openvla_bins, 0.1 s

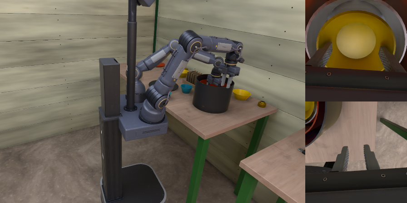R 436 -100 1247, -7 90 44, 55 40 -73, 30. L 429 -64 1500, -6 90 44, 47 42 -78, 93. Base. Camera 681, 6 -90 -44

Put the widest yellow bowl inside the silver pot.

128 128 128 128 128 128 69 128 133 131 128 128 128 221 128 128 128
